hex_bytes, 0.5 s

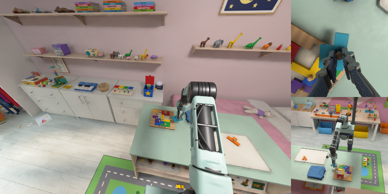R 311 704 599, 0 100 0, 62 0 -79, 14. Base. Camera 812, 0 61 79, 100 0 0

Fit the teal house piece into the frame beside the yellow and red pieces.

75E4688C280980DC5BEB4800800800
